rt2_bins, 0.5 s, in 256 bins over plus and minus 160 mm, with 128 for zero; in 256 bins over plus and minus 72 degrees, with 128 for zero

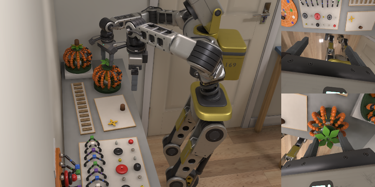R 465 -291 165, 0 0 -100, 64 -77 0, 57. L 336 225 408, 0 0 -100, 0 -100 0, 110. Base. Camera 373 1330 1160, -5 -80 -60, -100 2 5

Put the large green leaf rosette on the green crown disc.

0 128 128 113 128 128 128 146 128 128 128 128 128 128 0 128 128 128
